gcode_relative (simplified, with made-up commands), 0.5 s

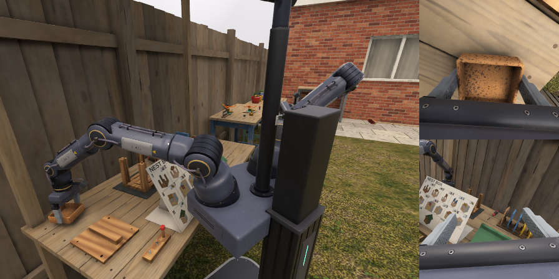R 257 -391 404, 63 77 -7, 74 -58 35, 110. L 530 587 39, 1 4 -100, -75 66 2, 94. Base. Camera -394 540 641, 73 -58 -35, -62 -78 0

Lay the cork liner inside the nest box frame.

T2 G91 G1 X-0.1 Y-0.8 Z98.5 A0.0 B0.0 C0.0 S91.9
